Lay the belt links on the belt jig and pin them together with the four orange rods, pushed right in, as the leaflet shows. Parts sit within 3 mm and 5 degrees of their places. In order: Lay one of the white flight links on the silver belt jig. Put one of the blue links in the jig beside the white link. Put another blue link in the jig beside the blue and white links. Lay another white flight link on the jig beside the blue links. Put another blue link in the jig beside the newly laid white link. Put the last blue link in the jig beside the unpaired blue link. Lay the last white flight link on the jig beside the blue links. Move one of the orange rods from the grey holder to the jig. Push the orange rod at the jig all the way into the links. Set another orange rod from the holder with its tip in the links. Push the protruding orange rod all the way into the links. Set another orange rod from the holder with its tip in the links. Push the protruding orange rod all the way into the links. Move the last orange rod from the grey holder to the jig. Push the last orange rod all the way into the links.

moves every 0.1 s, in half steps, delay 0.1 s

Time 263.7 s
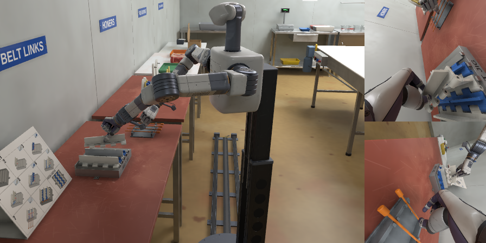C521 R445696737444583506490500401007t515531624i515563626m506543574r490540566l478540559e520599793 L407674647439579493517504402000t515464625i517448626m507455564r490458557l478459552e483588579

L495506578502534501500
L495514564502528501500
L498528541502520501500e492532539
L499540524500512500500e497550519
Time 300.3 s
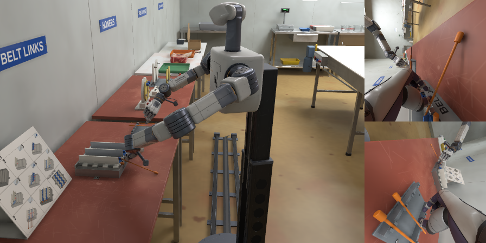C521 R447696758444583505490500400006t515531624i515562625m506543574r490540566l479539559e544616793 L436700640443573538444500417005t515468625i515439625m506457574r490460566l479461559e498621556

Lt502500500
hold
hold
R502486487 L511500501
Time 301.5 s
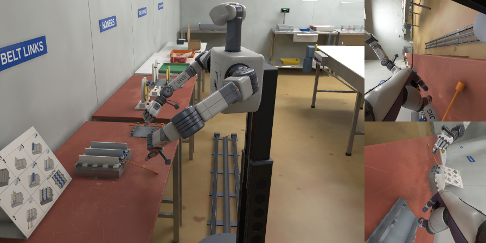C521 R448692734440579510487502401006t515531624i515562625m506543574r490540566l479539559e531606794 L463698639443573538444500417005t516468625i515439625m506457574r490460566l479461559e507614543

R504502455498502504500e530574488 L544496502
R506502452e534586481 L548496497
R507504428500502504500e540620460 L558498482
R504506402502504505500 L565498463
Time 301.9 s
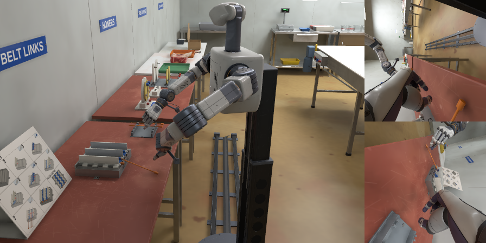C521 R448692725439579509485500401006t515531624i515562625m506543574r490540566l479539559e537619792 L471697639443573538444500417005t516468625i515439625m506457574r490460566l479461559e508612540

R505506386501504507500 L564500438
R506502385501504507500 L557504421
R507504385503504508500 L548506417
R506506387503504508500 L540504424
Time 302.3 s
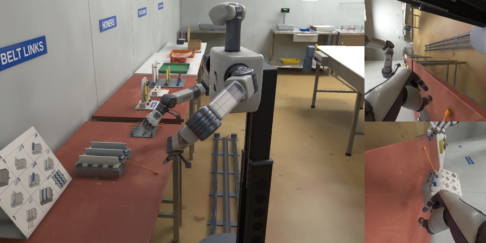C521 R449693699435575512482501402006t515531624i515562625m506543574r490540566l479539559e543655770 L485697624443573538444500417005t516468625i515439625m506457574r490460566l479461559e527611527

R506506387501504507500e510588385 L529502445
R506506389499504506500e510574380 L516502468
R506506389501504507500e509562382 L507502486
R506504387501504507500e507550381
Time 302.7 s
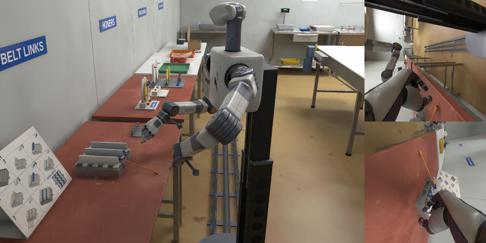C521 R450694678432572515479501402006t515531624i515562625m506543574r490540566l479539559e544668751 L491698614443573539444500417005t516468625i515439625m506457574r490460566l479461559e536611523

R506504387501502507500e505536386
R506506387501502507500e487522409
R506506387501504507500e463514430
R507506392501504507500e450508442
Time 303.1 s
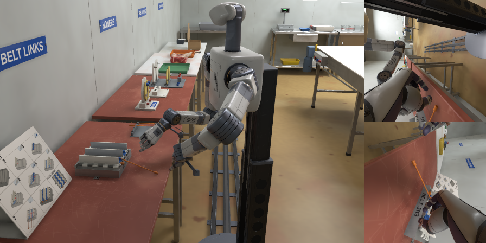C521 R450695654429568517477501403006t515531624i515562625m506543574r490540566l479539559e543676727 L491698614443573538444500417005t516468625i515439625m506457574r490460566l479461559e537611523

R506506402e449504446
R506504416500502504500e453500455
R503502439500502504500e465498467
R502500463e477496480 L500500500
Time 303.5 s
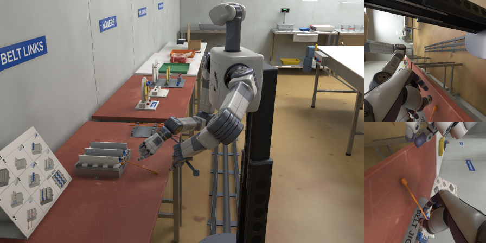C521 R451696631426565520474500403006t515531624i515562625m506543574r490540566l479539559e531677714 L491698614444573538444500417005t516468625i515439625m506457574r490460566l479461559e537611523

R501502485e488498492
Re496500498
hold
hold
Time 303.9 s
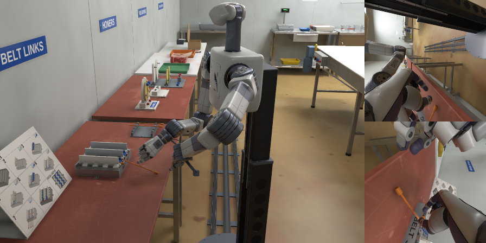C521 R451696628426564520474500403006t515531624i515562625m506543574r490540566l479539559e529677713 L491698614444573538444500417005t516468625i515439625m506457574r490460566l479461559e537611523

R500516500
R500532500
R499538502
R499534502
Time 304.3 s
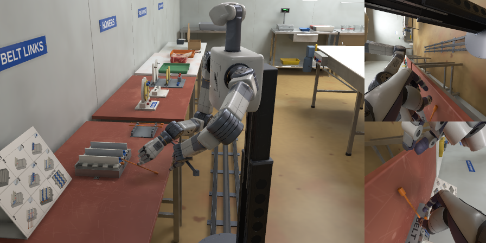C521 R451699628426564520474500403006t515531624i515562625m506543574r490540566l479539559e530677713 L491698614444573538444500417005t516468625i515439625m506457574r490460566l479461559e537611523

R500522500
hold
hold
Rt500504500i500497500
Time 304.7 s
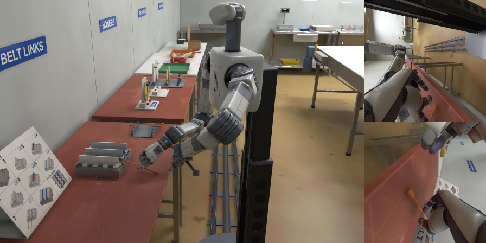C521 R451704628426564520474500403006t515531624i515562625m506543574r490540566l479539559e531677713 L491698614443573538444500417005t516468625i515439625m506457574r490460566l479461559e537611523

hold
Ri500497500
Rt500504500i500496500
hold
Rt500503500i500496500
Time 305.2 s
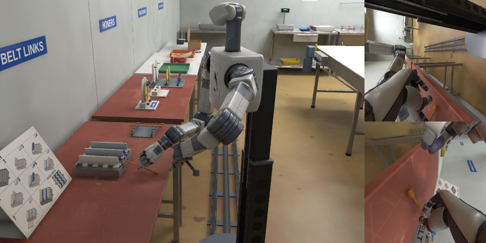C521 R451704628426564520474500403000t515536624i516558625m506543574r490540566l479539559e531677713 L491698614444573538444500417005t516468625i515439625m506457574r490460566l479461559e537611523

Rt500504500i500496500
Ri501496500
Rt500499500i500498500
Rt501503498i501496498m500500499r500500499l500500499
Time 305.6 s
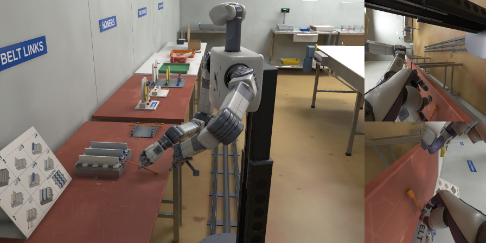C521 R451704628426564520474500403000t515538625i516556626m506543574r490540566l479539559e531677713 L491698614444573538444500417005t516468625i515439625m506457574r490460566l479461559e537611523

Rm500500497r500500497l500500498
Rt501506499i501496499l500500497
R500498500t500505499m500500497r500500497
R500492500m500500497r500501498l500501498
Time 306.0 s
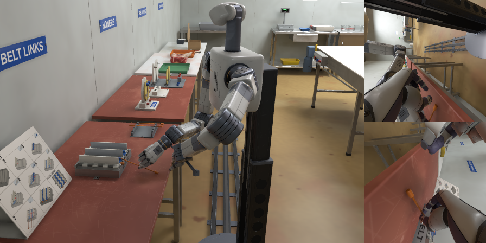C521 R451704628426564520474500403000t515539624i517555625m506543571r490540563l479539557e531677713 L491698614444573538444500417005t516468625i515439625m506457574r490460566l479461559e537611523

R500482500
R502472501
R504464500
R521472499
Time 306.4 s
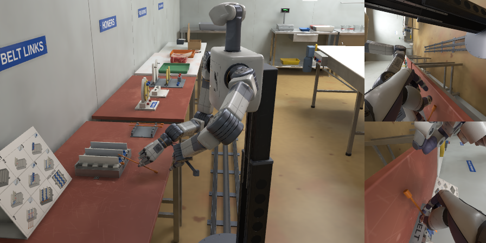C521 R451700628426564520474500403000t515539624i517555626m506543569r490541562l479540555e531677713 L491698614444573538444500417005t516468625i515439625m506457574r490460566l479461559e537611523

R538484499499500497500
R549494504498496490500 L502500510
R547498510497492483500e503498526 L503502521
R526500520497488474500e459492547 L503504544
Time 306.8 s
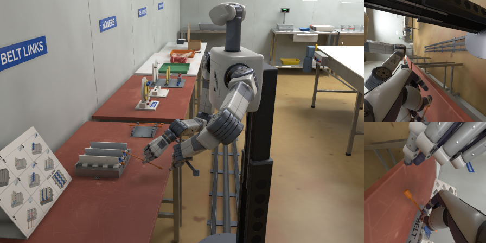C521 R460696628429568518476500403000t515539624i517555626m506543569r490541562l479540555e534677716 L491698615444573539444500417005t516468625i515439625m506457574r490460566l479461559e535611523

R506500528495486469500e436484553 L503506562
R497502530495486469500e443484548 L503508571
R496506522495488473500 L505508567
R498510513497492483500 L507504550
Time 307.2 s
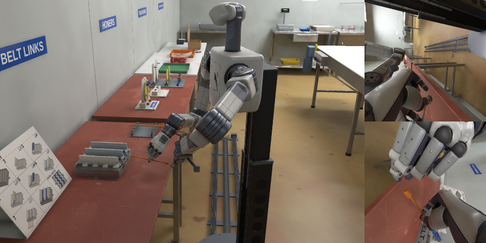C521 R462697633443582509486501401000t515539624i517555626m506543569r490541562l479540555e523675726 L492700628444573538444500417005t516468625i515439625m506457574r490460566l479461559e522612530

R499514506497496492500 L506502529
R501512503
R500506500499500497500 L501500503
hold
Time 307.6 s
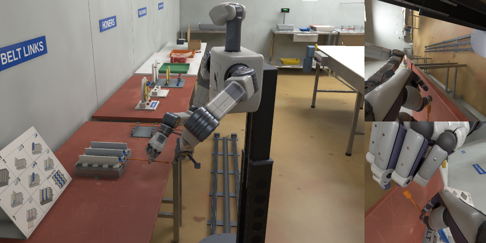C521 R462699634448585506489500401000t515539624i517555626m506543569r490541562l479540555e522674728 L493700633444573538444500417005t516468625i515439625m506457574r490460566l479461559e517613533

hold
R495500502501500498500t501503499i500495498m500500499r500500499
R487500503500502496500
R483500503500502496500
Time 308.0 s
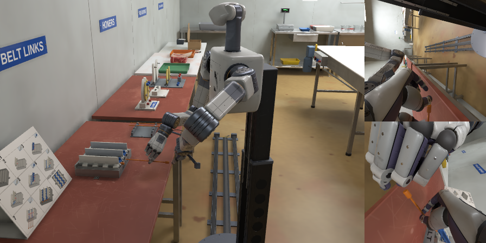C521 R462700634449586506489500401000t515539624i516554625m506543568r490541561l479540555e521674727 L493700633443573538444500417005t516468625i515439625m506457574r490460566l479461559e517613533

R483500503500502496500
R486500502
R487500503
R493500501
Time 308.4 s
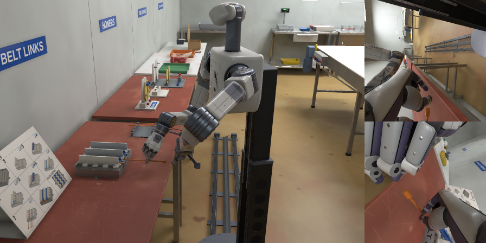C521 R459700635452587507487500401000t515539624i516554625m506544568r490541561l479540555e519673727 L493700633444573538444500417005t516468625i515439625m506457574r490460566l479461559e518613533

hold
hold
L489500504
L479502507
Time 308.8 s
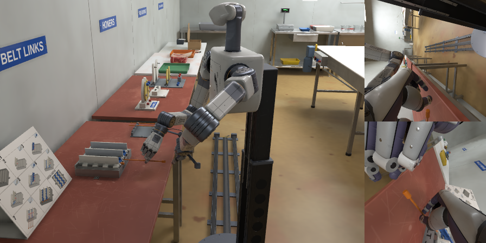C521 R458700635452587507487500401000t515538624i516554625m506544568r490541561l479540555e518673727 L493700633444573538444500417005t516468625i515439625m506457574r490460566l479461559e517613533

L471502508
L471502506
R497500501 L471500504
L477500502
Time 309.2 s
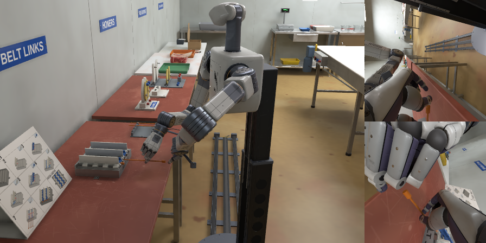C521 R458700635452587507487500401000t515538624i516554625m506544568r490541561l479540555e518673727 L487700635443573538444500417005t516468625i515439625m506457574r490460566l479461559e515613535

R491500500 L479500501
R486500502 L481500502
R481500502 L479500503t498502500
R477500502t501504499i500498499 L477500502t497503500
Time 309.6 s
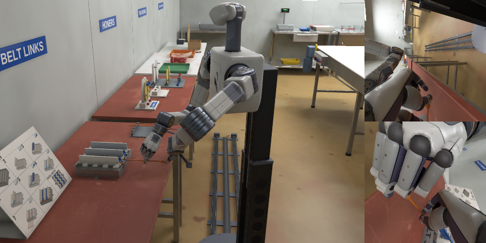C521 R456700635451587507487500401000t516538624i516554625m506544568r490541561l479540555e517673727 L483700635444573539444500417003t517465624i515439625m506457574r490460566l479461559e513614536

R472500502t500501500i500499500 L472500502
R470498503t500499500i500501500 L468500502t496504501
R468492502t499496500i499504500 L463500502t496505501
R466484506t499494500i499505500 L461502503
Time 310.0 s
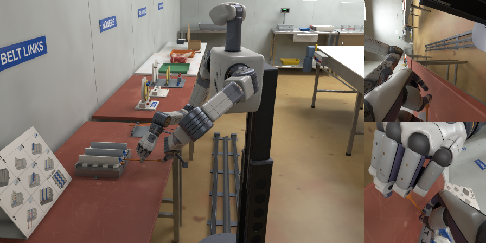C521 R451700636451587507487500401000t516538624i516554625m506543568r490541561l479540555e514672727 L479700636444573538444500417002t517464623i515439625m506457574r490460566l479461559e512614537

R465474521t499493500i499508500m500500502r500500502l500500502 L454500504t495507501
R467472540t499496500m500500504 L445500502
R474478563t500498500m500500505 L432498502t495508502
R483488585499500502500r500500502l500500502 L420500503t494508502
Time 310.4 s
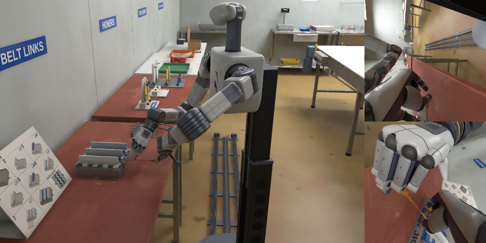C521 R444695640451587507487500401006t515531624i516561625m506543570r490541562l478540557e509669730 L470700636444573539444501417002t517464623i515439625m506457574r490460566l479461559e510615540

R493496601m500500502 L417498506t494509502
R499502611501498503500r500500502 L418498509
R501504612m500500501r500500502l500499501 L419500507t493509501
R502504613 L419500507
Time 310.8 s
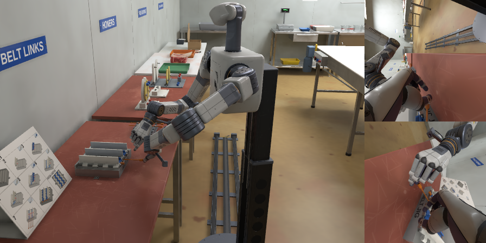C521 R443693661450586506488500401007t515531624i515563625m506543573r490541564l478540559e512663748 L455700638444573539444501417003t517465624i515439625m506457574r490460566l479461559e505618546

R502504613499500502500e537442596 L421498506t493509501
R500506614l501500500e539432593 L427498504t493509501
R501504612501500503500 L443498503t493509501
R500504614 L461498503t493508501
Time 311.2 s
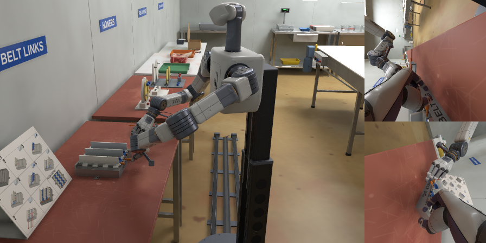C521 R444694688448585506488500401007t515531624i515563625m506543574r490541566l479539559e522646774 L440700639444573539444501417005t516467624i515439625m506457574r490460566l479461559e499620555

R502506614502498501500 L478500500
R502506613
R503504611499498502500
R503504606 L499500502t497500500
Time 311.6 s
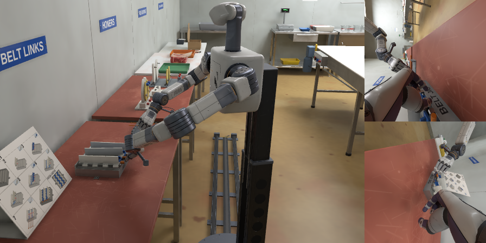C521 R445695712448585506489500401007t515531624i515563625m506543574r490541566l479539559e524621789 L436700640444573538444500417012t511474625i515439625m506457574r490460566l479461559e498621556

R501502588501500503500 Lt499497500
R500502563 Lt500496500
R501502552e505466507 Lt501495499
R501502552e508472506
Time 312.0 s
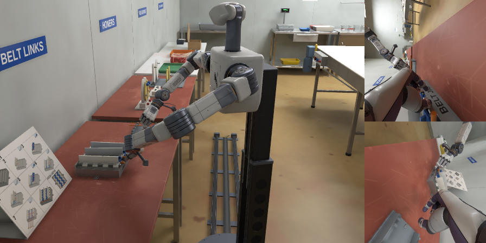C521 R446695729446584506490500401007t515531624i515563625m506543574r490541566l479539559e523605793 L436700640443573538444500417012t511474626i515439625m506457574r490460566l479461559e498621556

R503502548500500500500e513480506 Lt502495499
R501500543e513484506 Lt502493499
R502502541499500502500 Lt502493499
R500500540 Lt502493499
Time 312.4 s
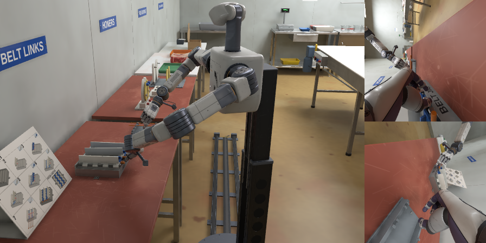C521 R446695738446584506489500401007t515531624i515563625m506543574r490541566l479539559e525602794 L436700640444573538444500417008t513471625i515439625m506457574r490460566l479461559e498621556

R501500543
R502502546502500501500
R502502559e554538500
R502502572501500503500e557544497 Lt499501499
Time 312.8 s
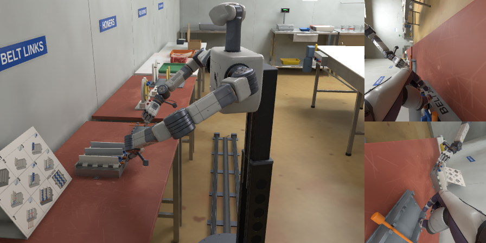C521 R446695748445583506490500401007t515531624i515563625m506543574r490541566l479539559e536608795 L436700640444573538444500417001t516464624i515439625m506457574r490460566l479461559e498621556

R503502562 Lt499502500
R503502539 Lt499503500
R500502518
Lt498503500
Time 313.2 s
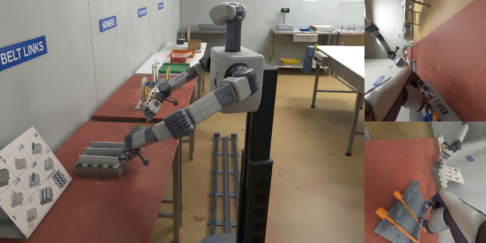C521 R447696759444583506490500401007t515531624i515563625m506543574r490541566l479539559e542612794 L436700640444573538444500417002t516464624i515439625m506457574r490460566l479461559e498621556

R498500499 Lt497504501
hold
Lt497504501
R500514500 Lt497504501
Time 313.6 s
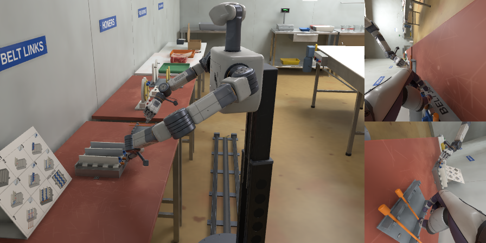C521 R447696760444583506490500401007t515531624i515563625m506543574r490541566l479539559e542612794 L436700640444573538444500417003t516466624i515439625m506457574r490460566l479461559e498621556

R500530500 Lt497504501
R500538500 Lt496505501
R500536500
R500524500
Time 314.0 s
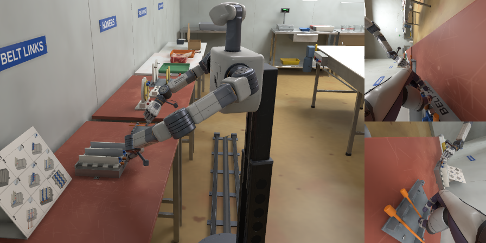C521 R447702760444583506490500401007t515531624i515563625m506543574r490541566l479539559e541617792 L436700640444573538444500417004t516466624i515439625m506457574r490460566l479461559e498621556

Lt496505501
hold
Rt500505500i500496500 Lt495505501
hold
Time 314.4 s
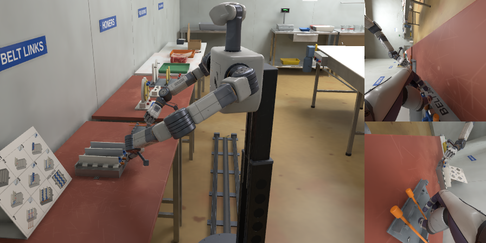C521 R447704760444583506490500401007t515531624i515563625m506543574r490541566l479539559e541618792 L436700640444573538444500417004t516467624i515439625m506457574r490460566l479461559e498621556

Rt500505500i501496500
Rt500504500i501495500 Lt495505500
Rt500504500
Rt500504500i500496500
